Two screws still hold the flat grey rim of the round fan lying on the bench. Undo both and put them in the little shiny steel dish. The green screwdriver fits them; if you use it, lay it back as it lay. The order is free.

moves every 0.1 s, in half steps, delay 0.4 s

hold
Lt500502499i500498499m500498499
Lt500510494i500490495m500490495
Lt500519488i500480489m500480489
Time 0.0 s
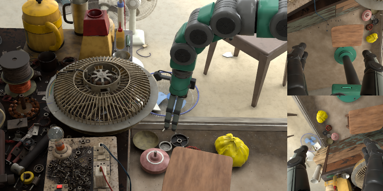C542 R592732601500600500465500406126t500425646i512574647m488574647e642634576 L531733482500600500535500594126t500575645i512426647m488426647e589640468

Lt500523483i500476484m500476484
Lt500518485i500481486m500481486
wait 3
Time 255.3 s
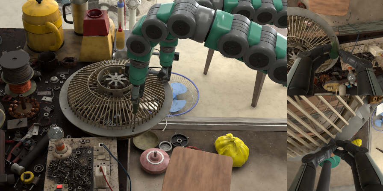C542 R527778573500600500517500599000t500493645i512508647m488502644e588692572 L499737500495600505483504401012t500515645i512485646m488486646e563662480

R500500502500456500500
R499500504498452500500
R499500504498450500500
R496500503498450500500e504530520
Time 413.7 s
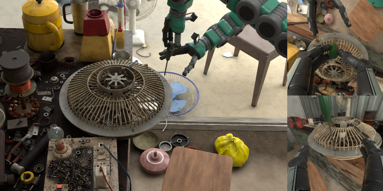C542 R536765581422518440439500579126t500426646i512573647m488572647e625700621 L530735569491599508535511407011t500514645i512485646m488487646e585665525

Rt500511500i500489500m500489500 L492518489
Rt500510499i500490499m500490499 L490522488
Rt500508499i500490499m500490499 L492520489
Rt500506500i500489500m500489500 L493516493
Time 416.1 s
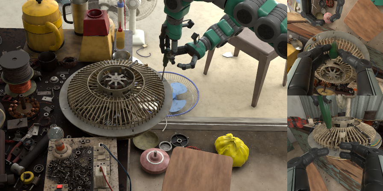C542 R536765581422518440439500579019t500480630i512516631m488516630e625700621 L527740567491599508535511407012t500514645i512484646m488487646e583666523

Rt500502500i500501500m500501500 L495506497
Ri500501500 L498508498
L500508500
L500506500
L502504500
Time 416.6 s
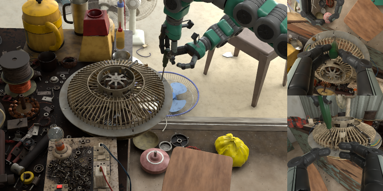C542 R536765581422518440439500579015t500482629i512515630m488515630e625700621 L527741566491599508535511407012t500514645i512484646m488487646e583667523

hold
L500502500
hold
hold
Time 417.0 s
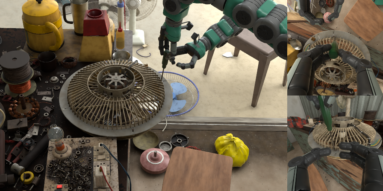C542 R536765581422518440439500579016t500483629i512516630m488516630e625700621 L526742566491599508535511407012t500514645i512484646m488487646e583667523

hold
L502500500
L504500501
L504500501
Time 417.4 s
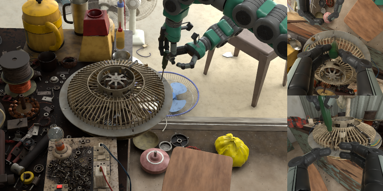C542 R536765581422518440439500579016t500483629i512516630m488516630e625700621 L526743566491599508535511407012t500514645i512484646m488487646e583667523

L504500501
hold
L502500502
L502500502
L502500502
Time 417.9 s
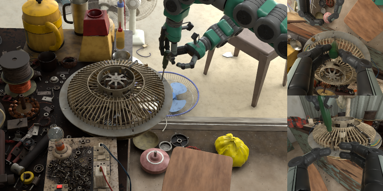C542 R536765581422518440439500579016t500483629i512516630m488516630e625700621 L527743566491599508535511407012t500514645i512484646m488487646e583667523

L502500502
L502500502
L502500502
L502500502
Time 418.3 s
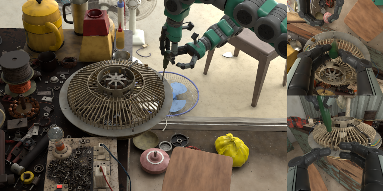C542 R536765581422518440439500579016t500483629i512516630m488516630e625700621 L527743567491599508535511407012t500514645i512484646m488487646e584667523

hold
hold
hold
L502500500502474498500
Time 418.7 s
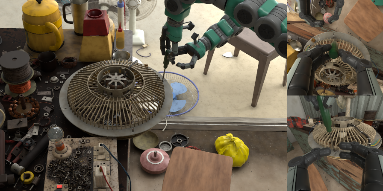C542 R536765581422518440439500579016t500483629i512516630m488516630e625700621 L528743567491599508535511407012t500514645i512484646m488487646e584666523

L502500500506446497500
L502500502506432497500
L504500499505434495500t500480491m500514494
L504502501505442495500t500478489i500520492m500516493
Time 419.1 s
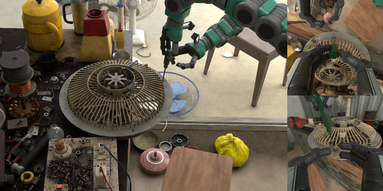C542 R536765581422518440439500579016t500483629i512516630m488516630e625700621 L528743567491599508537511408012t500514645i512484646m488487646e584666523

L505500503504452497500t500475487i500522490m500518491
L503500504504462499500t500481491i500518493m500514494
L502500502502468500500t500482491i500517493m500513494
L502500502502470498500
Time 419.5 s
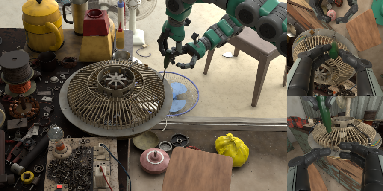C542 R536765581422518440439500579016t500483629i512516630m488516630e625700621 L529743567491599508574512434011t500514645i512484646m488487646e585666523

L503500504502472498500
L503500504504472497500
L503500504504470499500e507506507
L503500504502470500500
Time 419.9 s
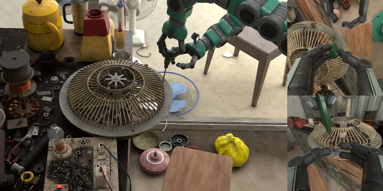C542 R536765581422518440439500579016t500483629i512516630m488516630e625700621 L529743568490599507589512457012t500514645i512484646m488487646e586666524

L503500506502472500500t500480491
L500500502502476500500t500481491m500513495
L503500504502480500500t500482492
hold
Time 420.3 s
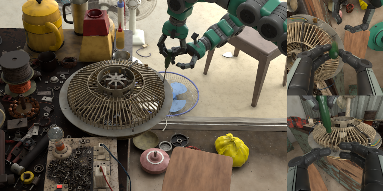C542 R536765581422518440439500579016t500483629i512516630m488516630e625700621 L530743568490599507596512477011t500514645i512484646m488487646e587667526

hold
hold
L497500496500504500500
L497500493500510500500
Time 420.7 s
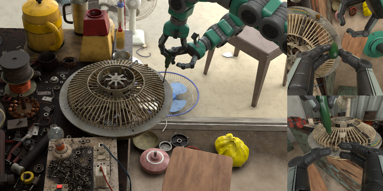C542 R536765581422518440439500579016t500483629i512516630m488516630e625700621 L530743569489599507599511493012t500514645i512484646m488487646e588668526

L497500493498516500500
L497500494498520500500
L500498498498518500500
L500498498500514500500
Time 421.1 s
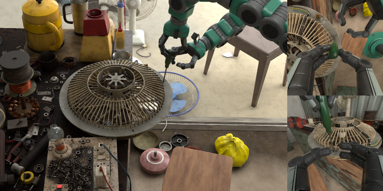C542 R536765581422518440439500579016t500483629i512516630m488516630e625700621 L530743568489599507599512490012t500514645i512484646m488487646e588667526

L500498500500508500500
hold
hold
hold
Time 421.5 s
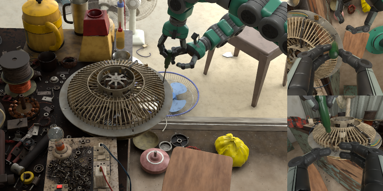C542 R536765581422518440439500579016t500483629i512516630m488516630e625700621 L530743568490599507597512478012t500514645i512484646m488487646e587667525

L500500502498514500500
L501500506498524500500
L501500506498510500500
L501500506500490500500
L503500504502478500500
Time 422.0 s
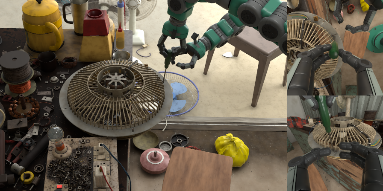C542 R536765581422518440439500579016t500483629i512516630m488516630e625700621 L530742568490599507596512473012t500514645i512484646m488487646e587667525

L503500504504476499500
L503498504504476499500
L503500504502476500500
L503500504502476500500
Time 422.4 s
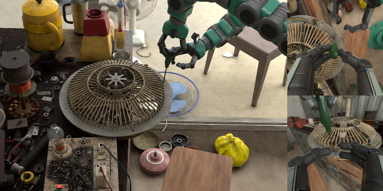C542 R536765581422518440439500579016t500483629i512516630m488516630e625700621 L530743569490599506596511473012t500514645i512484646m488487646e587668526

L503500504502476500500
L503498504502476500500
L503500504502476498500
L501500504502478498500
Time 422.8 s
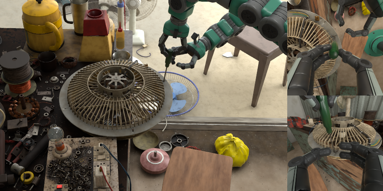C542 R536765581422518440439500579016t500483629i512516630m488516630e625700621 L530743569489599507599511490012t500514645i512484646m488487646e588667526

L501500504502480500500
hold
hold
hold
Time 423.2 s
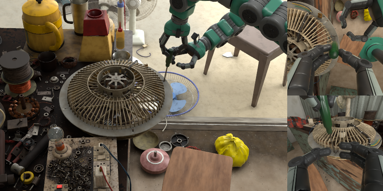C542 R536765581422518440439500579016t500483629i512516630m488516630e625700621 L531743570489599506599510507012t500514645i512484646m488487646e588668528

L498500500498512500500
L496498501498522500500
L496498501500512500500
L501498504502494500500
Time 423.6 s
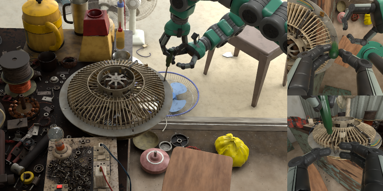C542 R536765581422518440439500579016t500483629i512516630m488516630e625700621 L531743570489599506598510514012t500514645i512484646m488487646e589668528

L503500506502484500500
L503500506502482500500
L501500504502480500500
L501500504502480500500
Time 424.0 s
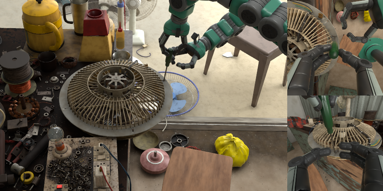C542 R536765581422518440439500579016t500483629i512516630m488516630e625700621 L531742571489599507599510506012t500514645i512484646m488487646e588669528

L501500504502480500500
L501500504502480500500
L501500506502480500500
L501500506500482500500
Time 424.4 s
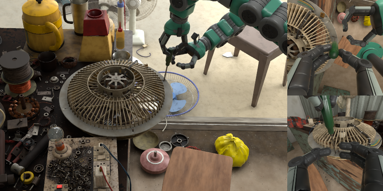C542 R536765581422518440439500579016t500483629i512516630m488516630e625700621 L531742572489599506598510520012t500514645i512484646m488487646e589669529

L501500506500482500500
L501500504502482500500
L501498504502482498500e504514511
L501498504502484498500e504516511
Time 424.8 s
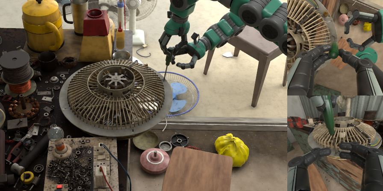C542 R536765581422518440439500579016t500483629i512516630m488516630e625700621 L531743573488599506594509533012t500514645i512484646m488487646e590670531

L501502504t500480490i500518492
Lt500481491i500517493
Lm500512495
hold
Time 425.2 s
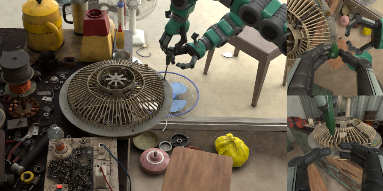C542 R536765581422518440439500579016t500483629i512516630m488516630e625700621 L531742574488599506589508545012t500514645i512484646m488487646e590673533

hold
L500496500500496500500
L500492500502486500500
L496486501504460499500e498498502
L492484501506430497500e488496500
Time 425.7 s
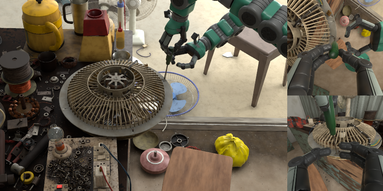C542 R536765581422518440439500579016t500483629i512516630m488516630e625700621 L531743574489599505588507547012t500514645i512484646m488487646e590673533

L484488501507410497500e478500500
L480496502509402496500t500479490i500519492m500515494e471512499
L478500502509404496500t500476488i500521491m500517493e467520498
L480502502509414496500t500474486i500523489m500519492e467526500
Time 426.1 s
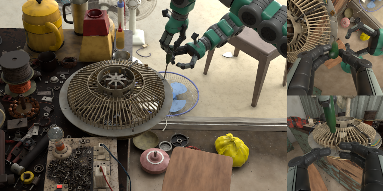C542 R536765581422518440439500579016t500483629i512516630m488516630e625700621 L531740574488599505572505569012t500514645i512484646m488487646e590673533

R500500500 L486506501506440497500e478522500
L496510501504466497500e487512498
L500510500502486498500e495498495
L500508500e497494493
